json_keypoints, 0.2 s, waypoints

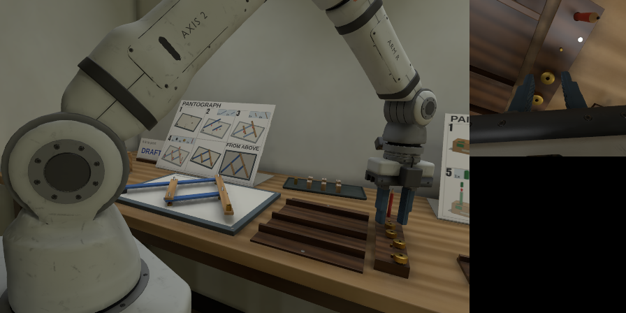R 589 -194 827, -1 0 -100, 76 -65 0, 36. Camera -26 -360 1038, 68 71 -18, 73 -68 5
{"arm": {"points": [589.3, -193.8, 946.8, 567.4, -175.9, 826.9, 609.9, -212.4, 826.8]}}

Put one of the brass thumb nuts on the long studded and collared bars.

{"arm": {"points": [589.3, -193.9, 938.2, 567.4, -176.0, 818.2, 610.0, -212.5, 818.1]}}
